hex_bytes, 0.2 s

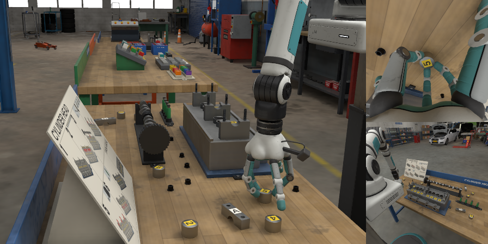R 206 437 981, 0 100 0, -98 0 19, 31, tips 0 -24 146, 112 -36 129, 14 19 146, -14 19 147, -112 -36 129. Base. Camera 466, 0 26 96, 100 -1 0

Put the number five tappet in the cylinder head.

7FE7FE7AD800800800E968008937A97CB8128267AC7967BD84F7917B6835812826800800800
